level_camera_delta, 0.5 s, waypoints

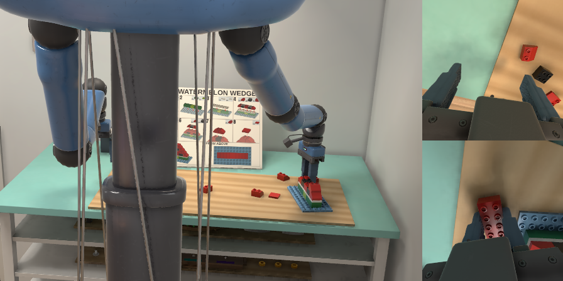R 364 738 1882, 0 100 0, 38 0 -93, 30. L -346 654 1784, 0 100 0, 100 0 5, 94. Base. Camera 767, 1 31 95, 100 -4 0

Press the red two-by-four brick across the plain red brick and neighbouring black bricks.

R499443491500490501470 L500500500 B500500500
